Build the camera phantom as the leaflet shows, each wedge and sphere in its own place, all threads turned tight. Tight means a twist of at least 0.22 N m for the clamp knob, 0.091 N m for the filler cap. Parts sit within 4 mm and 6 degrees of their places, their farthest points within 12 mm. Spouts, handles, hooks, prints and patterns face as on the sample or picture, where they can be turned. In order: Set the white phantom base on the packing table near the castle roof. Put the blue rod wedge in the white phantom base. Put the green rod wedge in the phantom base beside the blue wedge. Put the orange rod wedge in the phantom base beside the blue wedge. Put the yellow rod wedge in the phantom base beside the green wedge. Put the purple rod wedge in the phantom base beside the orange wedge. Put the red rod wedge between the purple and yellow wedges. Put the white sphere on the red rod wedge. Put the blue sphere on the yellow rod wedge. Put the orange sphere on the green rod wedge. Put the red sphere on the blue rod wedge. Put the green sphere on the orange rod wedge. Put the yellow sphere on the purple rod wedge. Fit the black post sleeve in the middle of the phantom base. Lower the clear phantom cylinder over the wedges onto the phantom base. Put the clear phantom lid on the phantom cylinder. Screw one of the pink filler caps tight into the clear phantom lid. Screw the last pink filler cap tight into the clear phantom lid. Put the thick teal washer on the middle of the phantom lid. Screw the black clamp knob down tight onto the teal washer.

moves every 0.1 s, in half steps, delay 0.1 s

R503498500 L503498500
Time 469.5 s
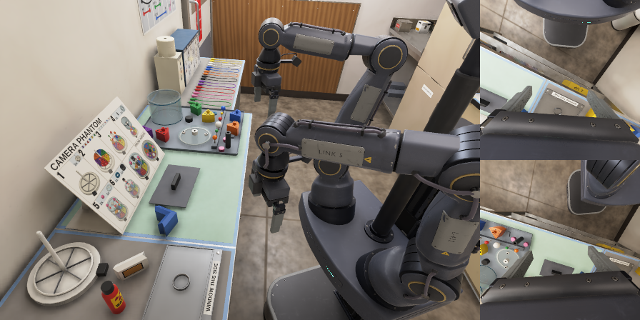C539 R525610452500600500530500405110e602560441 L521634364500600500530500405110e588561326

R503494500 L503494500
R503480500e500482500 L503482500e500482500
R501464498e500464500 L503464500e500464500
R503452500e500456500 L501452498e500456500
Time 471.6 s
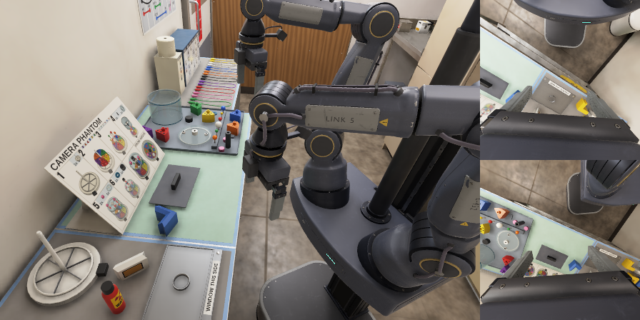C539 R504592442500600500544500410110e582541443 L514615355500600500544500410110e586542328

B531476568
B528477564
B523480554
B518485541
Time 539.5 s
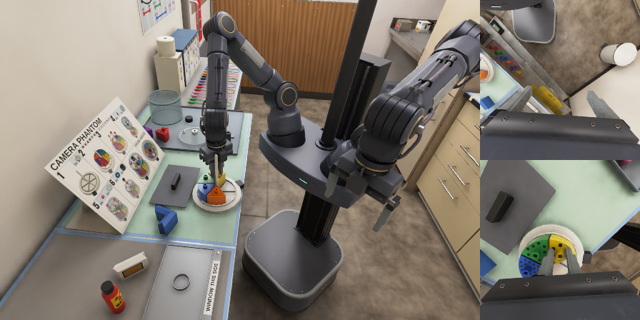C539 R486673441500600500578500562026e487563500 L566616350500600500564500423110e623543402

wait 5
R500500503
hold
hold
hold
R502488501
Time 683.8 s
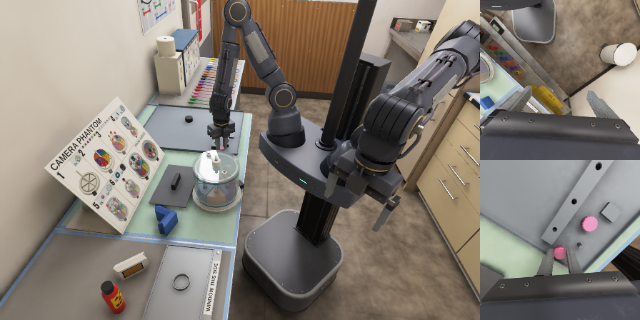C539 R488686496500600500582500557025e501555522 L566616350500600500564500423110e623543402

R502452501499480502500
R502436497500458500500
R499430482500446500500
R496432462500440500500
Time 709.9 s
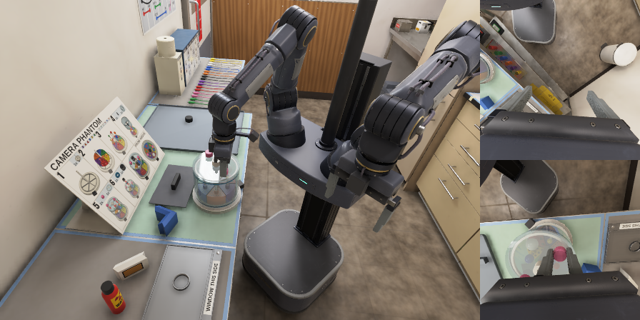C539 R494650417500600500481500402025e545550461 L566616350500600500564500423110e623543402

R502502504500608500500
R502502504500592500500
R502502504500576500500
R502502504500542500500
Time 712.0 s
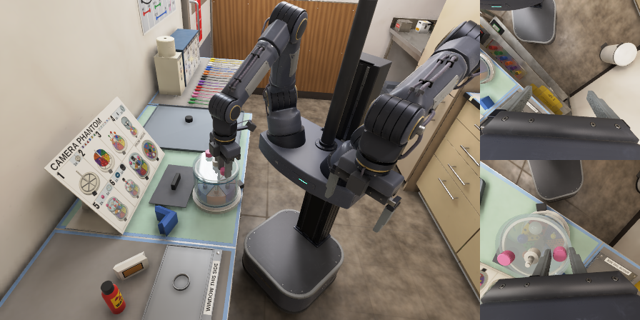C539 R494650417500600500568500427035e534548469 L566616350500600500564500423110e623543402

R500500503500394500500e468498518
R500498503500392500500
R503498502500392500500
R500498503500396500500
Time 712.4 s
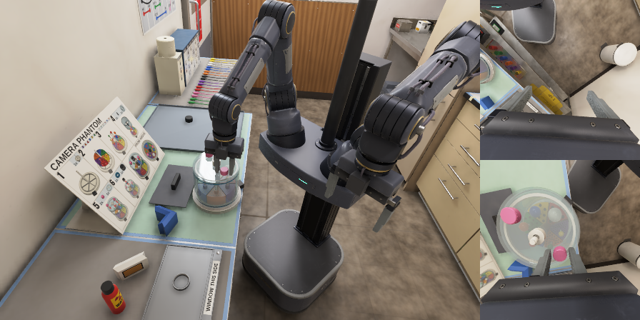C539 R494650417500600500599500489035e529547473 L566616350500600500564500423110e623543402

R500500503500396500500
R502500501500394500500e473502512
R500498503500394500500
R500498503500394500500
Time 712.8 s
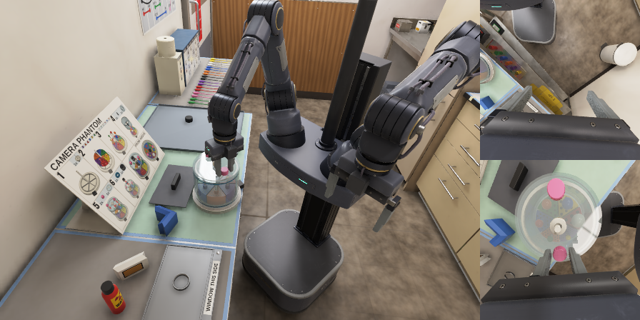C539 R494650417500600500570500571035e520548477 L566615350500600500564500423110e623543402

R500500503500392500500
R502500501500396500500
R502498501500410500500
R500498503500426500465e488504506
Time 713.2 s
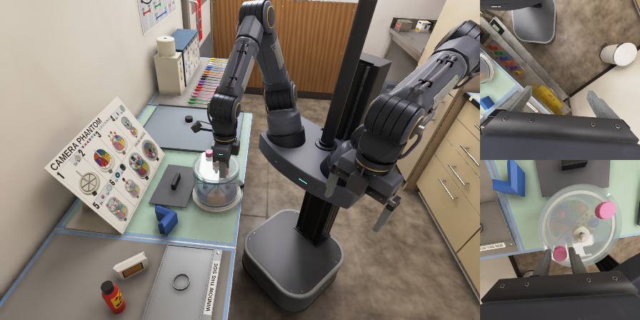C539 R494650417500600500509500600035e515549480 L566616350500600500564500423110e623543402

R500498503500460500500
hold
hold
hold
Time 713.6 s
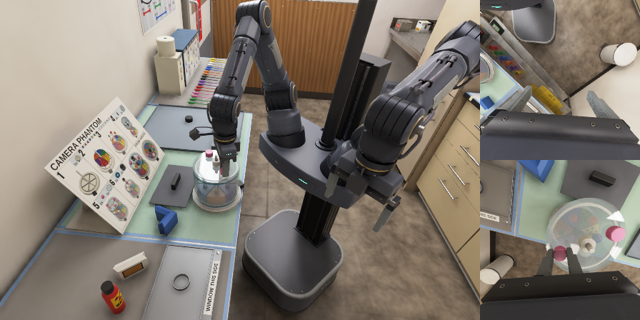C539 R494650417500600500474500597025e514549481 L566616350500600500564500423110e623543402

hold
R500500503500504500500
R500500503500530500500
R500500503500562500500
R500500503500590500500
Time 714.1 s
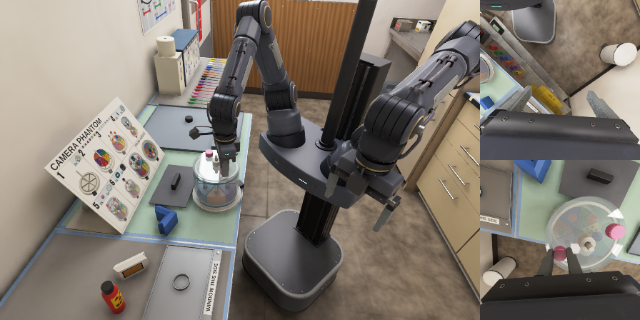C539 R494650417500600500484500599025e514549481 L566616350500600500564500423110e623543402

R502500501500608500500
R502500501500614500500
R502500501500616500500e535494481
R502500504500612500500
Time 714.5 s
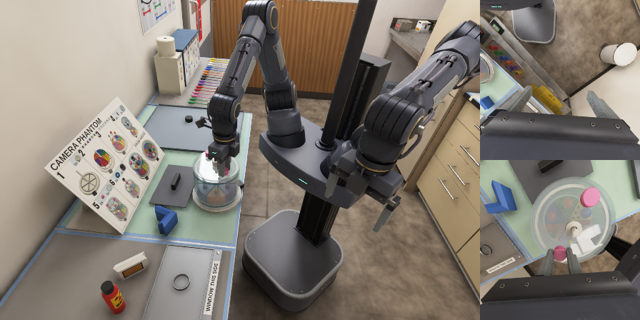C539 R494650417500600500565500576025e521548477 L566616350500600500564500423110e623543402

R502502504500614500500
R500502503500614500500
R502502504500616500500e538500476
R502502504500614500500
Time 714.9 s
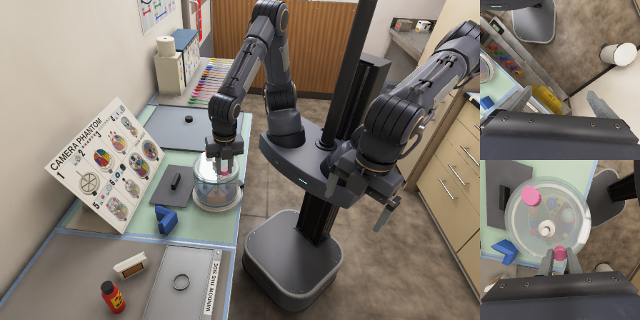C539 R494650417500600500600500501025e528547473 L566616350500600500564500423110e623543402

R502502504500616500500
R502502504500614500500
R502502504500616500500e543508470
R502502504500616500500
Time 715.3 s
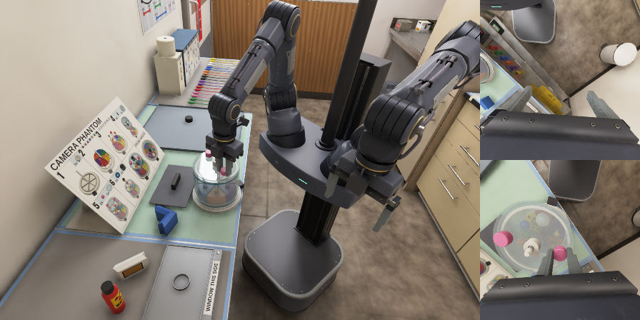C539 R494650417500600500565500424025e537548467 L566616350500600500564500423110e623543402

R502502504500616500500
R503502502500614500500
R503502502500614500500e545520464
R502502501500600500500
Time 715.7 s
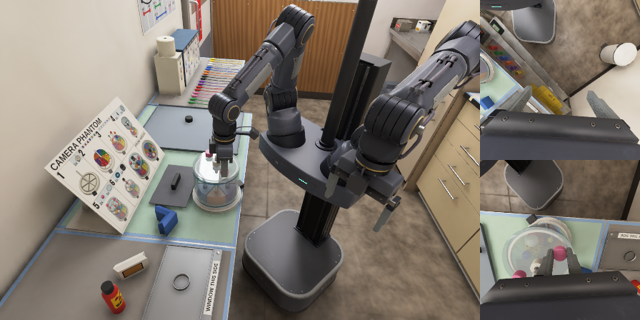C539 R494650417500600500495500400025e543550463 L566616350500600500564500423110e623543402

R502502501500578500500
R502502501500544500500
hold
hold
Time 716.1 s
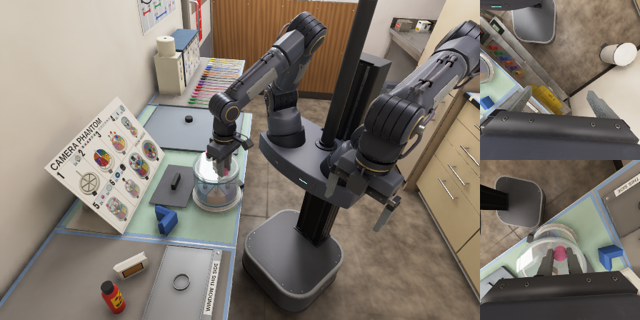C539 R494650417499600500441500419025e550553457 L566616350500600500564500423110e623543402

R505502504500502500510
hold
hold
hold
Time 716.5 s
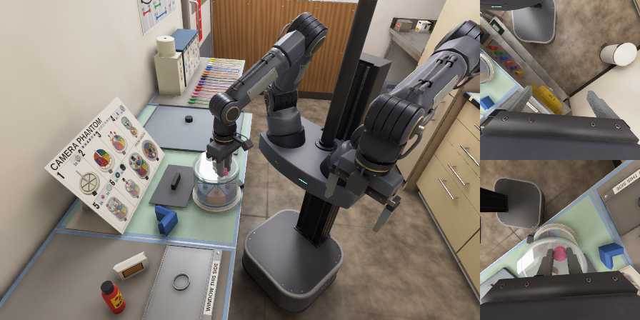C539 R494650417499600500440499420027e550553457 L566616350500600500564500423110e623543402

hold
hold
hold
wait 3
R498500503
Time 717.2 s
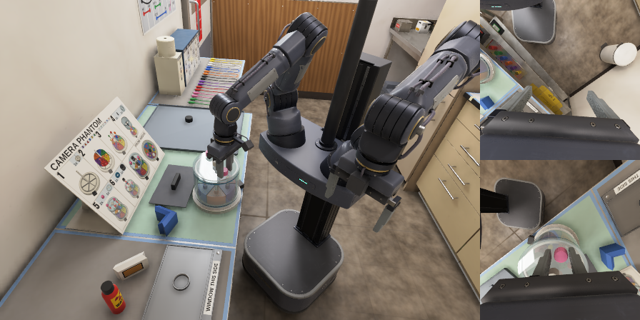C539 R494651417500600500440500420035e550553457 L566616350500600500564500423110e623543402

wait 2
R500498503
hold
R500496503
R500486503
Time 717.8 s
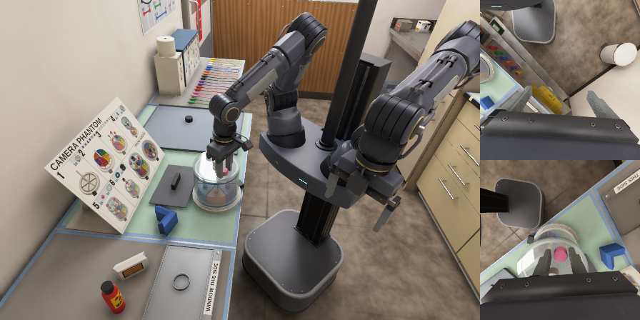C539 R494651417500600500440500420035e550553457 L566616350500600500564500423110e623543402

R500474503500498500500
R502450504500494500500
R501432506500490500512
R499428514500486500500
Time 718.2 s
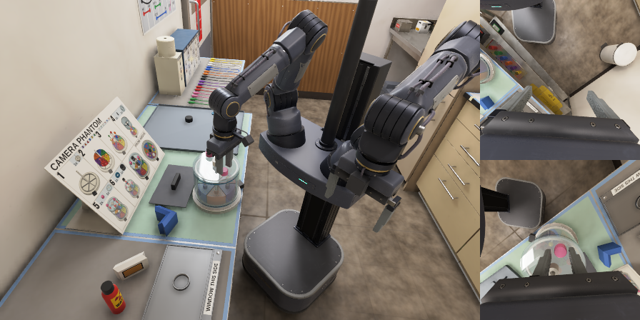C539 R494643418499600500443500418035e551550462 L566616350500600500564500423110e623543402

R498442526500486500500
R495468546500486500500e498480539
R490494568500486500500e494480544
R487514596500484500500e488476559
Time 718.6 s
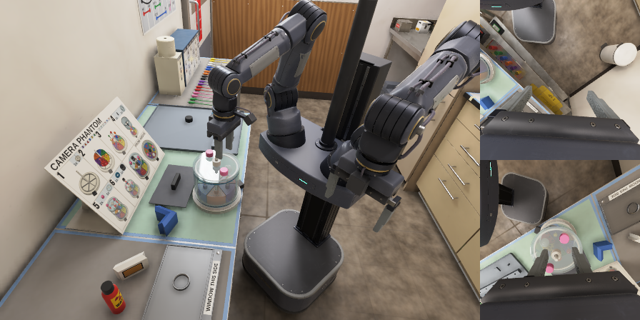C539 R493633423499600500450500413047e551547469 L566616350500600500564500423110e623543402

R485526615501480498500e481474571
R484532629501478498500e475476582
R483532631500478500500e473480585
R482534635500478500500
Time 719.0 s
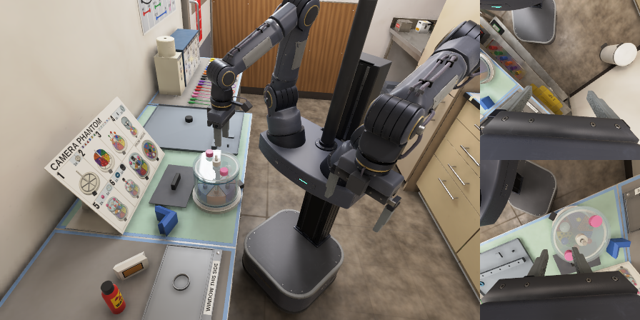C539 R490638446500600500463500407047e547541485 L566616350500600500564500423110e623543402

R482532632502478501500
R482532632502478501500
R483532631502480501500
R483534633502478501500
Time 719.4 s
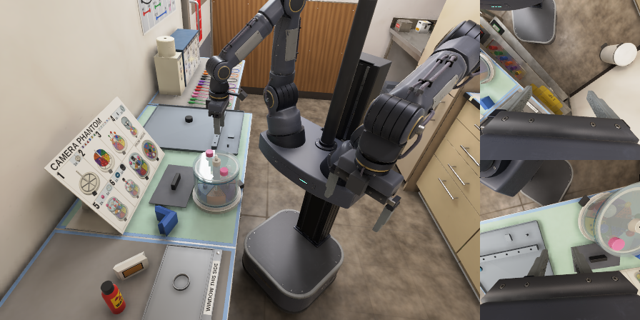C539 R486646478500600499482499402047e540539510 L566616350500600500564500423110e623543402

R483532631502478501500
R482532635502478501500
R482530635502480501500e478504509
R483532638502480501500e466506512
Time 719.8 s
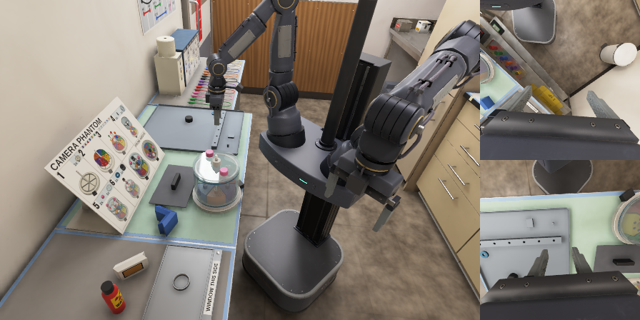C539 R483654507501600499498499400047e536540516 L566616350500600500564500423110e623543402

R481530634502478501500e458510528
R481530637502478501500e457518556
R480530638503478502500
R481530637503478502500
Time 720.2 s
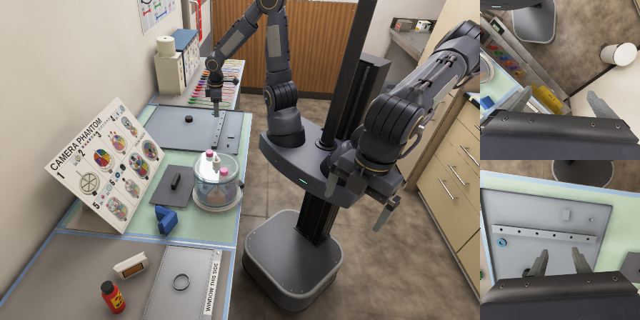C539 R480660531501600499513498401047e529542523 L566616350500600500564500423110e623543402

R481530634502480501500e496546613
R481528629502480501500e503552608
R484526623503482502500e503552591
R486522600503484502500e502544567
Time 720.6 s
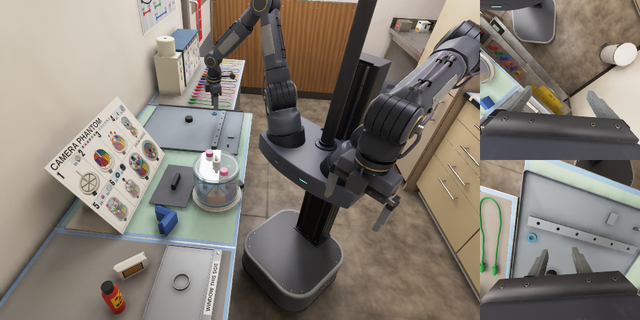C539 R476668560500600499529498404047e528552546 L566615350500600500564500423110e623543402

R491520574502488501500e505540556
R493524545502492501500e505538549
R496532522502494501500e499534537
R498532506502496501500
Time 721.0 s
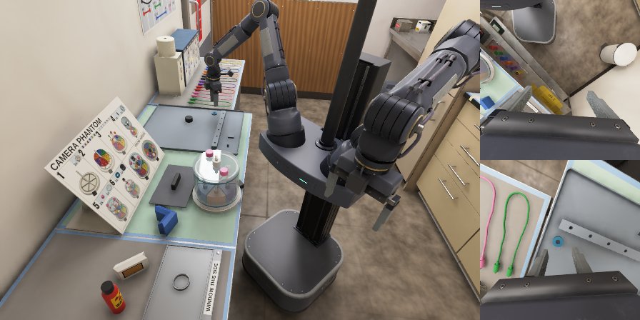C539 R474674577500600499539499408047e529563562 L566615350500600500564500423110e623543402

R500524500
R502512501
R502504501
hold
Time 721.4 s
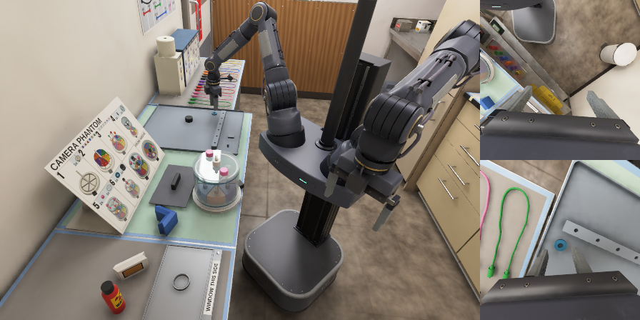C539 R474679577500600499540500408047e528565564 L566615350500600500564500423110e623543402

hold
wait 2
R502498497
hold
hold
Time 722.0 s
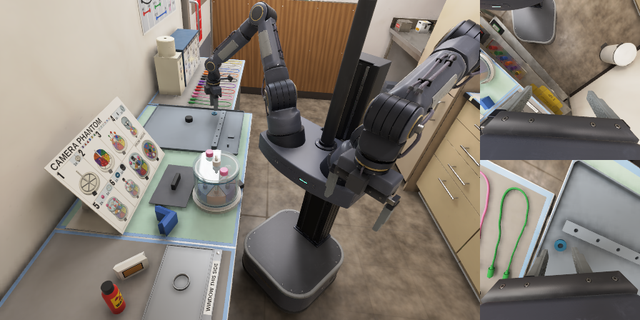C539 R474679577500600500540500408047e528565564 L566615350500600500564500423110e623543402

hold
R504508498500500500494
R504518498e501514516
R502528497e502526524
R503534500e496528522
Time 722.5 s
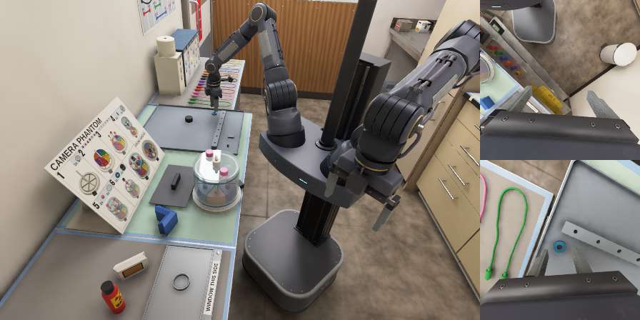C539 R474682577500600500540500408047e528568566 L566615350500600500564500423110e623543402

R503532500e492522517
R501522498e491514511
R501510498e496508505
hold
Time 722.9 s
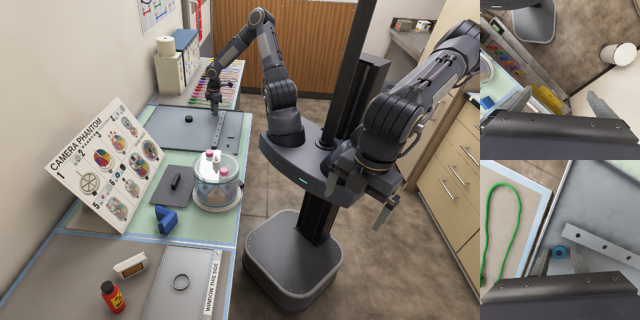C539 R474688576500600500540500408041e527571569 L566615350500600500564500423110e623543402

hold
R503498500500500500460
hold
hold
hold
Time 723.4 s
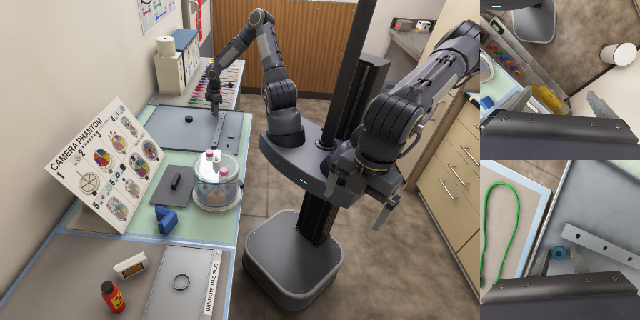C539 R475688576500600500540500408037e527572569 L566615350500600500564500423110e623543402

hold
hold
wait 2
R500488500
R501476498
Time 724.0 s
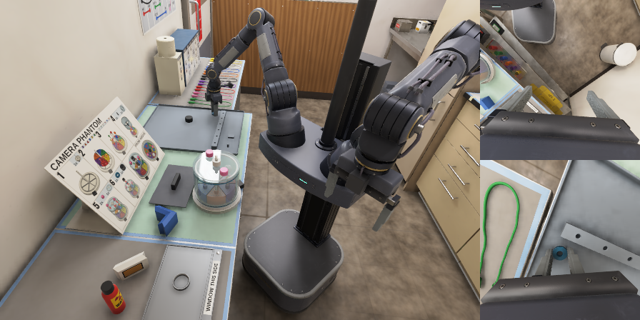C539 R475688576500600500540500408029e527572569 L566615350500600500564500423110e623543402

R502464494500498500500
R503458487
R504464468500496500500
R507472442
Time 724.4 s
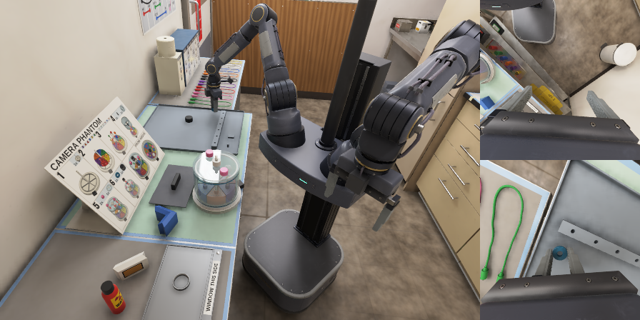C539 R475680573500600500542500409029e529565564 L566615350500600500564500423110e623543402

R507472415500494500500
R509464393500492500500
R512460383500492500500
R510460375498492499500e492448421
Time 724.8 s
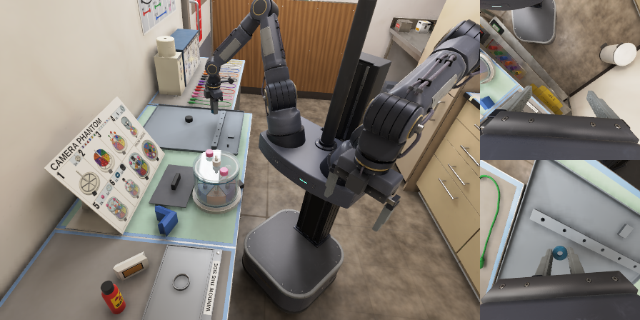C539 R476674555500600500545501411029e529558556 L566615350500600500564500423110e623543402

R512460373498492499500
R512460373498490499500
R512460373497490500500
R510458375497492500500
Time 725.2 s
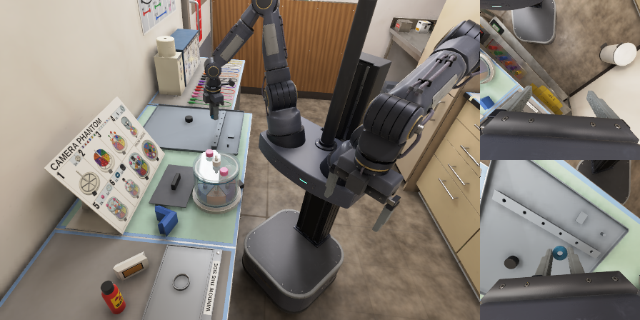C539 R478665527500600501552500414029e527547537 L566615350500600500564500423110e623543402

R510458375499492502500e515474418
R509458370499492502500e514484445
R509458373498492499500e511490456
R509460376498492499500e509492446
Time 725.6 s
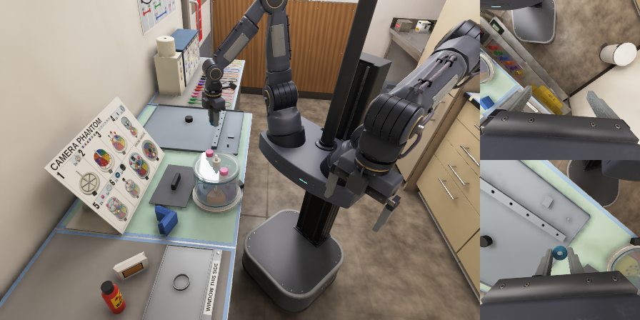C539 R480655496500600501557501418029e531541517 L566616350500600500564500423110e623543402

R509458370497490500500e513492434
R510456372497490500500e516494427
R509456373497492500500e517498425
R509456370497492500500e516502424
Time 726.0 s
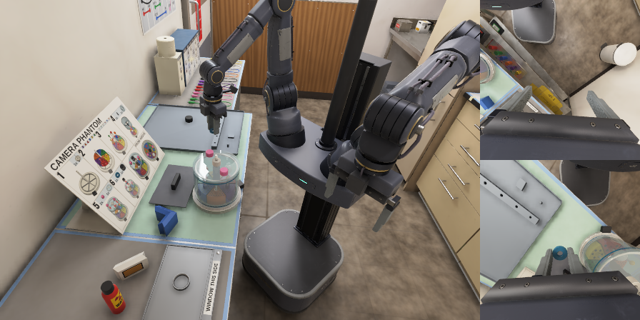C539 R482646468500600501563501422029e534540500 L566616350500600500564500423110e623543402

R509456370496490499500e513508424
R510458375497490498500
R510458382498492499500
R508464398499494502500
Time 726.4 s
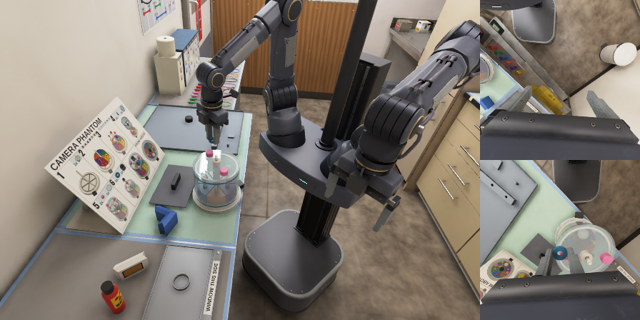C539 R483639444500600501567500426029e536541487 L566616350500600500564500423110e623543402

R506470416497494500500
R503480440
R501494466497498500500
R501508486500498500500
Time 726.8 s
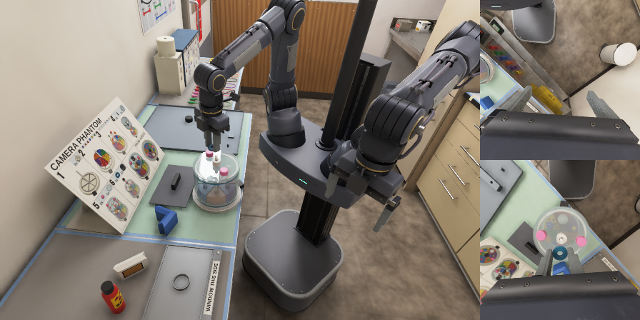C539 R484634427500600500570500428029e537544477 L566616350500600500564500423110e623543402

R501516498500498500500
R502518501
R500512503
R500506503
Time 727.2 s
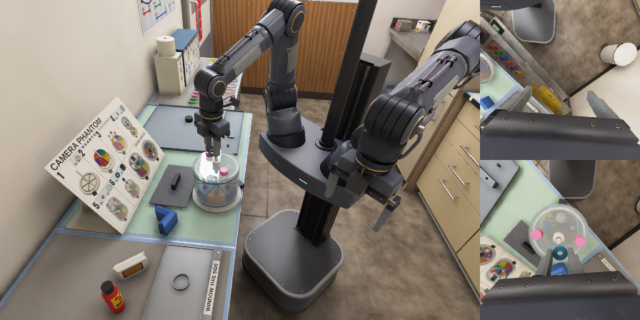C539 R484637426500600500570500429029e537545474 L566616350500600500564500423110e623543402

hold
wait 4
R499498504
hold
hold
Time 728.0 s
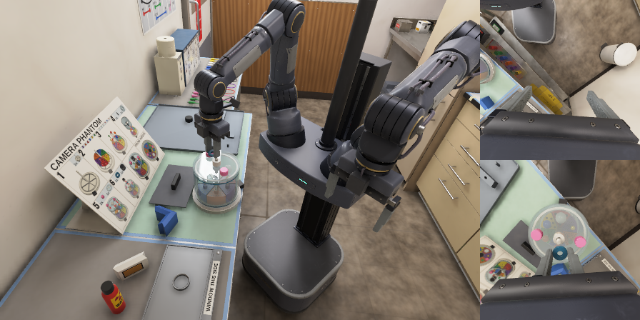C539 R484638426500600500570500429029e536545474 L566616350500600500564500423110e623543402

R502500504
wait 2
R507504508
R512510514
R513514515
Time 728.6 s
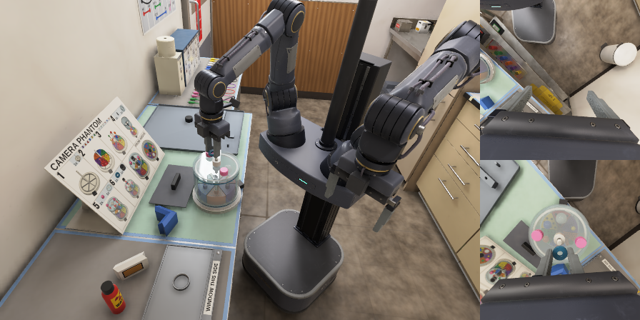C539 R485638427500600500570500429029e536545474 L566616350500600500564500423110e623543402

R512516514
R507516510
R504512505
R500508503
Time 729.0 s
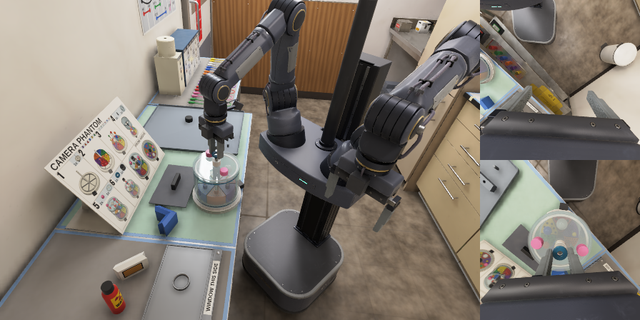C539 R487642429500600500570500429029e537544475 L566616350500600500564500423110e623543402

hold
hold
hold
R500506503
R502514504
